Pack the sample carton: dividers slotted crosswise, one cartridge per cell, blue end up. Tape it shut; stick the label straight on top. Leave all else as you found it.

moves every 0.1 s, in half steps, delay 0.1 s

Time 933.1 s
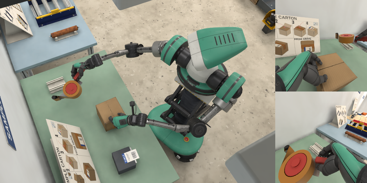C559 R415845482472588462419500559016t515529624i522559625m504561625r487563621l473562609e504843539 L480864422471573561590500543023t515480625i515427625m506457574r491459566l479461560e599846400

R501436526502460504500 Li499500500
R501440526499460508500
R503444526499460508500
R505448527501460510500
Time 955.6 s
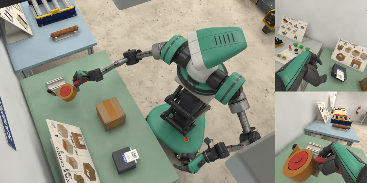C559 R415855476452584474451499587016t515528625i522560626m504559625r487557620l472559609e503847526 L564825344432564535545500589023t515479624i515427625m507457574r491459566l479461560e672841380

hold
R502496500 L502500502
hold
R502496500498500502500
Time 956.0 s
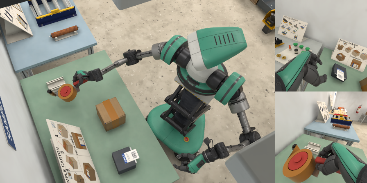C559 R415855475453584474451500587016t515528625i522560626m504559625r488557621l472559609e503847526 L564825344432564535545500589023t515479624i515427625m507457574r491459566l479461560e673841380

hold
R502496500
R500500500498492502500
R494508501498478502500
R492518503498466502500
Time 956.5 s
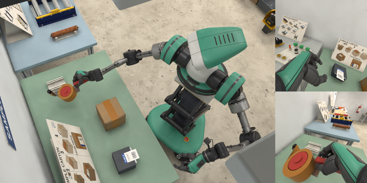C559 R415855475453584473449500586016t516528625i522560626m504559625r488557621l472559609e503848526 L564825344432564535545500589023t515479624i515427625m507457574r491459566l479461560e673841380

R492522503498466502500
R494528501500472502500
R498536500500484502500
R500546500498492500500
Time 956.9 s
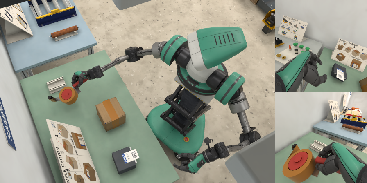C559 R413861475460584463431500572016t516528625i522560626m504559625r488557621l473559609e506849535 L564825344432564535545500589023t515479624i515427625m507457574r491459566l479461560e673841380

R502550502
R504552504
R506552505e511512511
R508550505t507532487r500497499
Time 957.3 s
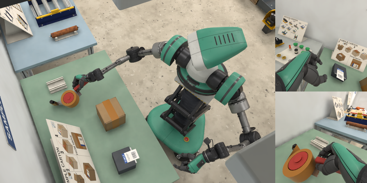C559 R413872475462584462429500571016t516528625i522560626m504559625r488557621l473559609e508852536 L564825344432564535545500589023t515479624i515427625m507457574r491459566l479461560e673841380

R510550505
R508552505
R506554505
R504544502
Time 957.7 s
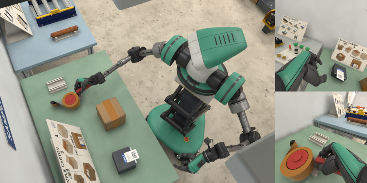C559 R414881476461583461430500571016t516528625i523560626m504559625r488557621l472559609e511855538 L564825344432564535545500589023t515479624i515427625m507457574r491459566l479461560e673841380

R502524502
R500504500500500498500
hold
hold
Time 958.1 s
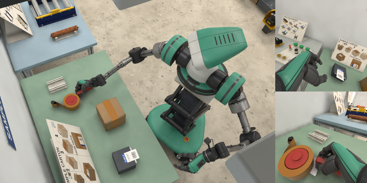C559 R415887476460583461430500571016t516528625i523560626m504559626r488557621l472559609e512856538 L564825344432564535545500589023t515479624i515427625m507457574r491459566l479461560e673841380

Rt504525492i498484494m500496498
Rt501509498i499495498m500498499r500499500
Rt500499500i500501500m500501500r500501500l500501500
Rt500499500i500501500r500502500l500502500
Rt500499500i500502500m500502500r500502500l500503500
Rt500498500i500502500m500503500r500503500l500503500
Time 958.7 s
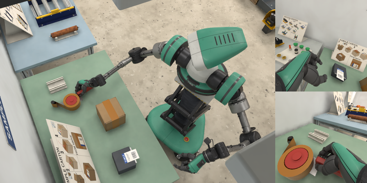C559 R415887477461584461430500571020t517526625i523561626m504560626r488559621l473560609e512856538 L564825344432564535545500589023t515479624i515427625m507457574r491459566l479461560e673841380

Rt500496500i500507500m500506500r500506500l500506500
Rt499492499i499511499m500510500r500510500l500511501
Rt499490499i499513499m500514500r500511500l500513501
Rt499494499i499509499r500511501l500511500
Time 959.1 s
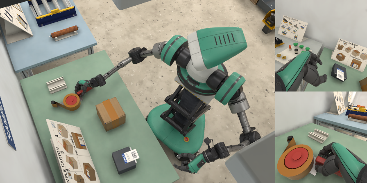C559 R415887476462584461430500571035t516520625i522571626m504569626r488567621l473571609e512856538 L564825344432564535545500589023t515479624i515427625m507457574r491459566l479461560e673841380

Rt499498500i499504500m500505500r500508500
Rr500505500
R500494500l500501500
R500470500t500501500
